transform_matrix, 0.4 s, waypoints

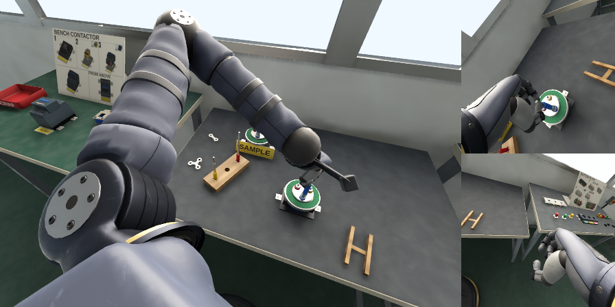R 360 -398 242, 0 26 -97, 100 0 0, 11, tips 17 28 106, 18 66 108, 6 43 74, -10 40 66, -21 39 59. L 477 161 150, 0 0 -100, -100 3 0, 0, tips 18 -37 106, 19 -54 108, 7 -45 63, -10 -42 56, -22 -42 51. Base. Head 50 47. Camera 102 62 607, 44 52 -73, 76 -65 0
right matrix: -0.003 1.000 -0.001 0.360 0.967 0.003 0.256 -0.398 0.256 0.000 -0.967 0.242; gripper: 0.011; thumb: 0.017 0.028 0.106; index: 0.018 0.066 0.108; middle: 0.006 0.043 0.074; ring: -0.010 0.040 0.066; little: -0.021 0.039 0.059
left matrix: -0.027 -1.000 -0.003 0.477 -1.000 0.027 0.004 0.161 -0.004 0.003 -1.000 0.150; gripper: 0.000; thumb: 0.018 -0.037 0.106; index: 0.019 -0.054 0.108; middle: 0.007 -0.045 0.063; ring: -0.010 -0.042 0.056; little: -0.022 -0.042 0.051
base: 0.000 0.000 0.000
head: 0.865 0.818

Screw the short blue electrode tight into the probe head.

right matrix: -0.003 1.000 -0.001 0.360 0.966 0.003 0.257 -0.400 0.257 0.000 -0.966 0.241; gripper: 0.012; thumb: 0.017 0.029 0.106; ring: -0.010 0.040 0.065
left matrix: -0.636 -0.772 -0.004 0.477 -0.772 0.636 0.003 0.159 0.000 0.005 -1.000 0.149; thumb: 0.020 -0.052 0.097; index: 0.023 -0.039 0.097; ring: -0.011 -0.042 0.057
head: 0.859 0.818
